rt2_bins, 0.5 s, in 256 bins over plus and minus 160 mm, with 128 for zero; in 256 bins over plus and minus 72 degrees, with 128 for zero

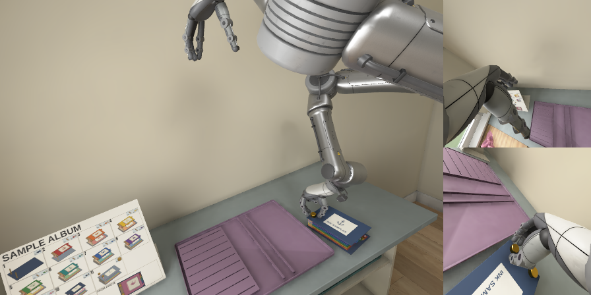R 490 -113 62, 4 -2 -100, 99 -15 4, 27, tips 15 29 134, 26 72 135, 7 72 135, -11 44 71. L 691 75 706, 0 0 -100, -100 0 0, 104, tips 9 10 133, 25 -112 135, 6 -113 135, -11 -113 131. Base. Camera 379 609 690, 51 -77 -38, -86 -48 -18

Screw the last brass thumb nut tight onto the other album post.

0 129 128 128 128 128 149 189 128 128 128 128 128 128 128 128 128 128 128 128 128 128 128 128 128 128 0 128 128 128 128 128 128 128 128 128 128 128 128 128 128 128
